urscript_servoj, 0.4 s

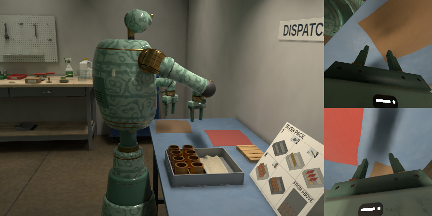R joints 63 23 -83 89 95 -102 7, 439 -86 121, 0 -1 -100, -100 -2 0, 60. L joints 49 28 -72 110 94 -120 40, 354 92 131, -1 -1 -100, 96 27 -1, 51. Torso joints 480. Base. Camera -689 -1461 634, 52 82 -24, 85 -53 1
servoj([1.1030, 0.3973, -1.4537, 1.5508, 1.6581, -1.7876, 0.1162]) # right
rq_move(117) # right
servoj([0.8572, 0.4833, -1.2645, 1.9156, 1.6443, -2.0880, 0.6938]) # left
rq_move(136) # left
set_torso([0.480])
set_base([0.000, 0.000, 0.0000])

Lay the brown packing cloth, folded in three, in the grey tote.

servoj([1.1009, 0.4031, -1.4516, 1.5538, 1.6561, -1.7837, 0.1112]) # right
servoj([0.8603, 0.4773, -1.2687, 1.9131, 1.6463, -2.0923, 0.7011]) # left
set_base([0.013, 0.059, 0.0788])
